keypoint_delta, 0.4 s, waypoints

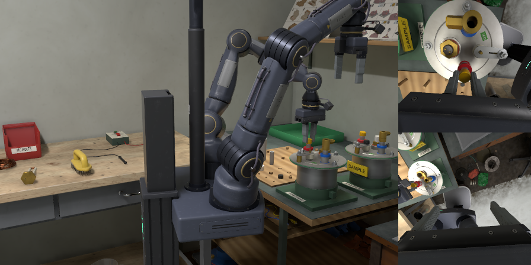R 455 160 1313, 0 100 0, 20 0 -98, 110. L 421 432 1595, 0 100 0, -90 0 -44, 24. Base. Camera 655, 0 25 97, 100 1 0

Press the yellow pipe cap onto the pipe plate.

R499500500501499500501499500 L500500500483499492517499508 B500500500
